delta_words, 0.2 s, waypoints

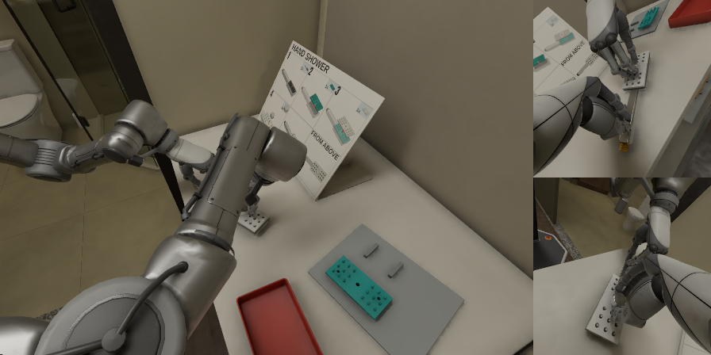R -84 516 417, 0 100 -1, -78 1 63, 30, tips 15 27 134, 26 73 135, 7 74 135, -11 46 61. L -196 531 502, 0 100 0, -100 0 4, 2, tips 17 -42 135, 26 -60 136, 7 -60 135, -11 -43 71. Base. Camera 565, -4 71 71, 100 5 0

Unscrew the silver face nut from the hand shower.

R down 1 near 1 cw 26 open 11t499494501i500506500m500505500r500499506 L down 9 tipaway 0 open 3t500502501i501498501m500500500r500500500 B500500500
